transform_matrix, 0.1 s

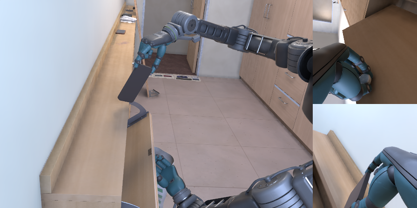R 579 -256 1102, 35 17 -92, 71 60 38, 43, tips 15 8 125, 14 87 126, 6 45 63, -10 42 56. L 551 -106 819, 75 0 67, 1 100 -1, 2, tips 14 -36 123, 26 -58 125, 5 -48 122, -11 -48 120. Base. Camera 629 733 1398, -9 -91 -40, -99 6 9
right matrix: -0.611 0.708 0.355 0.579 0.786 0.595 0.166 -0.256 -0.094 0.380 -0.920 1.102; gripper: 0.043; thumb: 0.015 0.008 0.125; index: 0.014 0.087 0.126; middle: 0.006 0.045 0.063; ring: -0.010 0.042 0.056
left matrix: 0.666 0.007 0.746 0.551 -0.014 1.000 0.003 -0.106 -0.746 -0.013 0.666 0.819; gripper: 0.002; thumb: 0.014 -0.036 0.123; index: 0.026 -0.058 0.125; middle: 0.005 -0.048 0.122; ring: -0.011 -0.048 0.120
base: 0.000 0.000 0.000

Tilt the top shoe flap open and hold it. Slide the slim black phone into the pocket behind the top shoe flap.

right matrix: -0.456 0.794 0.403 0.548 0.889 0.384 0.248 -0.274 0.042 0.472 -0.881 1.099; gripper: 0.028; thumb: 0.017 0.045 0.118; index: 0.018 0.050 0.119
left matrix: 0.654 0.008 0.757 0.552 -0.015 1.000 0.002 -0.109 -0.757 -0.013 0.654 0.817; gripper: 0.000; thumb: 0.025 -0.067 0.107; index: 0.020 -0.033 0.112; middle: 0.004 -0.046 0.120; ring: -0.013 -0.058 0.124
